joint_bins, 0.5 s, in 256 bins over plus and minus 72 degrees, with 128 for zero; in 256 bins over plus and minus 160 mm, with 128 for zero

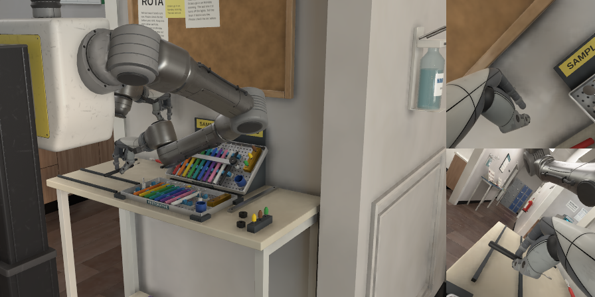R joints 64 21 -101 95 -20 -5 84, 429 225 67, 0 44 -90, 0 90 44, 0, tips 17 39 134, 18 61 135, 7 48 71, -11 44 62. L joints 44 59 -65 118 -1 -68 82, 683 246 192, 44 10 -89, -90 3 -44, 6, tips 15 -32 134, 18 -60 136, 7 -48 68, -11 -46 61. Torso joints 822. Camera -645 -1021 545, 77 59 -25, 60 -80 -1

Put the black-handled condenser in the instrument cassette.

116 159 133 147 122 139 118 1 128 128 128 128 128 128 128 129 127 128 129 128 128 128 128 128 128 128 128 14 128 128 128 128 128 128 128 128 128 128 128 128 128
